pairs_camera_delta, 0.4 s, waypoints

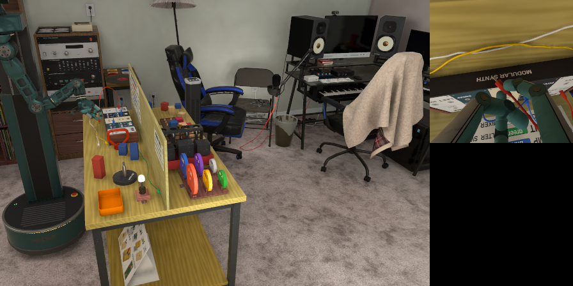R -731 -150 2234, 43 65 63, 17 -74 65, 20, tips 0 28 103, 11 6 150, -11 7 150. Base. Camera 1792, 3 -89 -45

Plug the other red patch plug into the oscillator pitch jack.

position x=+18 y=-61 z=+62 rotation rx=+20.5 ry=+8.4 rz=-0.3 grip=-15 thumb thumb_x=+0 thumb_y=+0 thumb_z=+0 index index_x=-12 index_y=-7 index_z=-7 middle middle_x=+12 middle_y=-7 middle_z=-7 | base forward=+0 left=+0 turn_left=+0.0
